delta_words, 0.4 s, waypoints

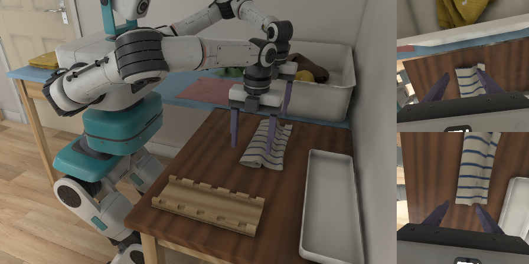R 142 452 699, 0 100 0, 92 0 -40, 85. L 242 452 929, 0 100 1, 92 0 -40, 85. Base. Camera 516, -1 50 86, 100 1 0

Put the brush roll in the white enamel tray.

R down 48 tipaway 0 close 17 L right 1 down 48 close 17 B500500500
